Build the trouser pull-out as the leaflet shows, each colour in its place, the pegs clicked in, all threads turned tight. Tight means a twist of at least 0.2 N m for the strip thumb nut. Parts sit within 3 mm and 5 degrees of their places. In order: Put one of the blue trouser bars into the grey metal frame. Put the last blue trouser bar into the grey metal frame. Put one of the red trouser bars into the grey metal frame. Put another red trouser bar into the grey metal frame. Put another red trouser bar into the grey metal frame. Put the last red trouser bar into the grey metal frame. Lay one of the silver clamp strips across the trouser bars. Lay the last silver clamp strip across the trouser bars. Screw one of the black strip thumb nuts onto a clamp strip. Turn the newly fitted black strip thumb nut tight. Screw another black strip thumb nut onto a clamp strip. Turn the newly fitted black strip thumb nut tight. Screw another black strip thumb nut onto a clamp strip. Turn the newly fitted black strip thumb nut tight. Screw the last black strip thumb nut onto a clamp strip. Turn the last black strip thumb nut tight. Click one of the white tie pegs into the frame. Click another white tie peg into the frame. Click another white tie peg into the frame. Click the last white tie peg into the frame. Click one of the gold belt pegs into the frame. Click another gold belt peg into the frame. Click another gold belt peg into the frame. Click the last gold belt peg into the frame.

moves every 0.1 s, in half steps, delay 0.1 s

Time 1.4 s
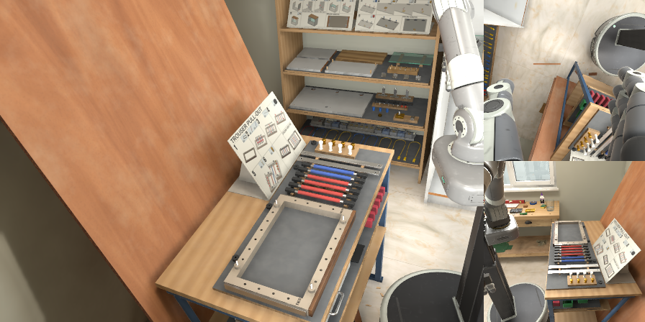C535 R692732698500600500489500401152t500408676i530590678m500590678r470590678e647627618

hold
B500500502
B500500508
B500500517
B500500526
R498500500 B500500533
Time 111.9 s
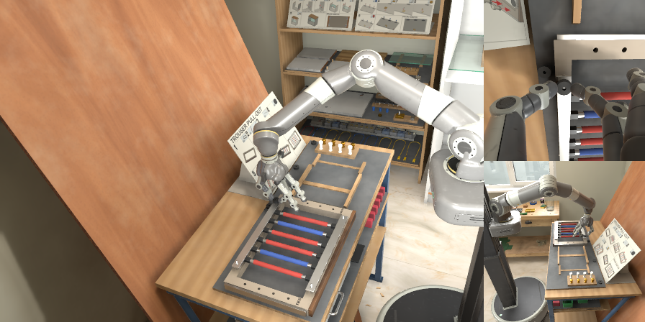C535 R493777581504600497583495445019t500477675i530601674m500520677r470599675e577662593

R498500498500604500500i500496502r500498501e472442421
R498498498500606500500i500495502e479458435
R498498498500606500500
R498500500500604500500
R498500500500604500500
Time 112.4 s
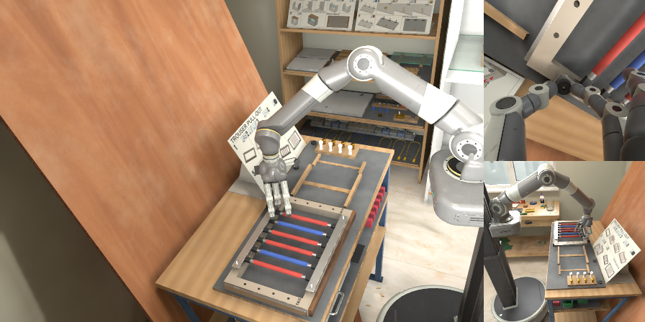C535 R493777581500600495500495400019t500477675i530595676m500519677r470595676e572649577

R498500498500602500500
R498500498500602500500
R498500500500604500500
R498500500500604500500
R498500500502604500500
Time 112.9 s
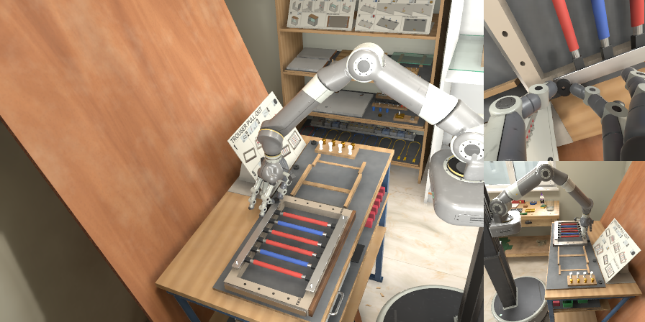C535 R493777581496600498411495456019t500477675i530594676m500519677r470595676e569644566

R498500500502604500500
R498500500500606500500
R498500500500594500500t500506498m500493497
R498498500500552500500t500501500m500498500
R500498500500514500500t500499500m500501500
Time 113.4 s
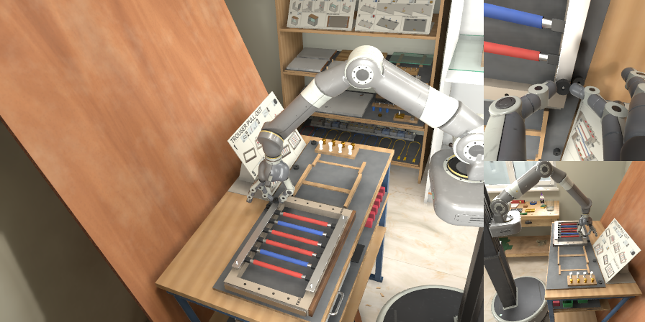C535 R493777581496600502409496541019t500476675i530594676m500519677r470595676e566643555

Rt500498500m500503500
Rt500497500m500504500
hold
Rt500498499
Rt500500499i500513494m500503500r500512493
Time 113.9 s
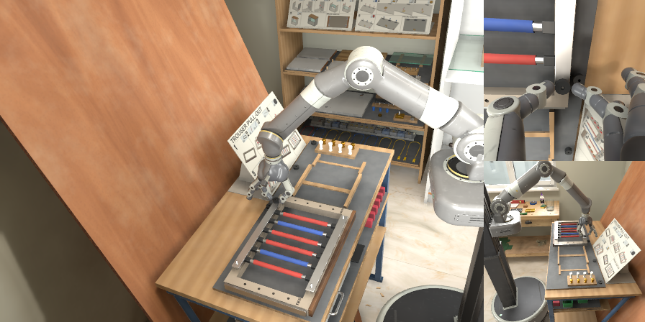C535 R493777581496600502412496547027t500472676i530594676m500523677r470595676e566643555

Rt500499500i500520489m500503500r500519490
Ri500519488r500520488
Ri500515490r500516489
Ri500512491m500501500r500506495
Ri500508493r500506495
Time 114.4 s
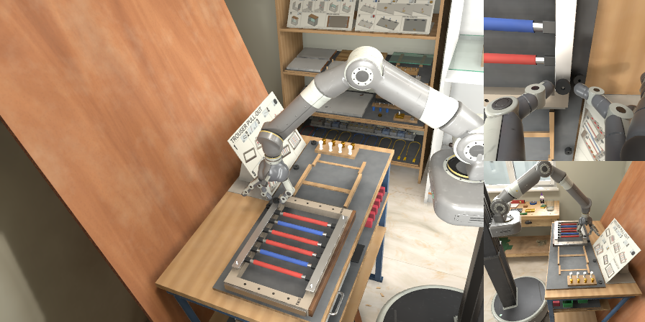C535 R493777581496600502412496547031t500471676i530618663m500526678r470616665e566643555

Ri500504496r500505496
Ri500504496
R502498500500466500500i500503497r500505496
R502494500500420500500r500505495
R500494500500398500500
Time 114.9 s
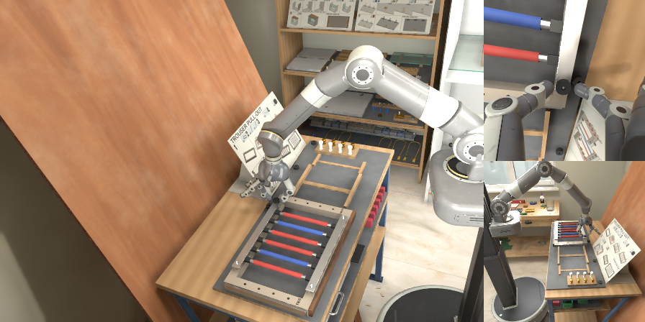C535 R493776581496600501404496529032t500471676i530620661m500526678r470621660e566643556

R500494500500396500500i500503497
R500496500500396500500i500503497
R500498500500396500500i500503497
R500500502500396500500i500503497
R500500500500396500500i500504496
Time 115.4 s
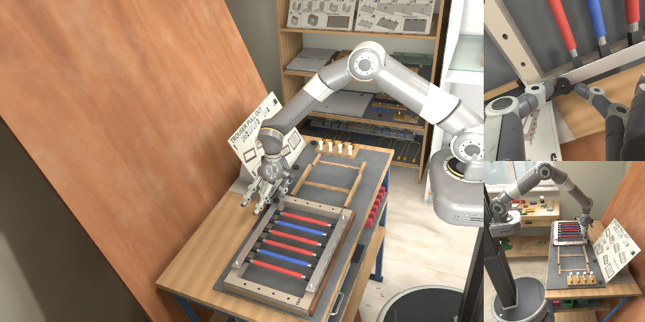C535 R493775581496600497425496434032t500471676i530616664m500526678r470625657e571644568

R500502500500396500500
R500502500500396498500i500506495
R500500500500398498500
R500502500500398500500e506522533
R500504498498396500500i500508493e514538556
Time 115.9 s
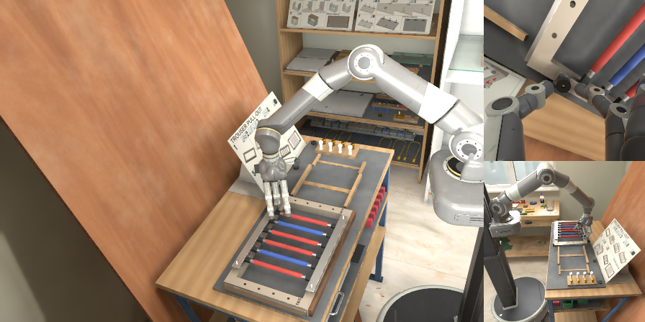C535 R493776581501600496526496404032t500471676i530618663m500526678r470625657e573650579

R502508500498394500500t500504500m500496500e520556575
R500508502500394500500e524568577
R498506502500418500500t500504500e520558557
R498502500500462500500t500501500m500496500
Rt500502499i500502498m500497499r500499501
